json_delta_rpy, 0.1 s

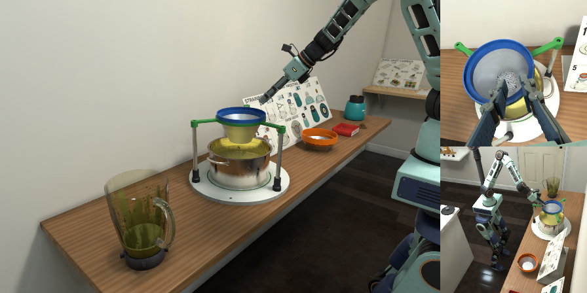R 590 9 320, 65 21 -73, 30 -95 0, 25. Base. Camera -20 932 564, 62 -69 -37, -74 -67 0

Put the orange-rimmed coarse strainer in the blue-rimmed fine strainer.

{"arm": {"position": {"x": -0.6, "y": -21.9, "z": -6.4}, "rotation": {"roll": 0.0, "pitch": -0.3, "yaw": -2.1}, "grip": 0.21}}
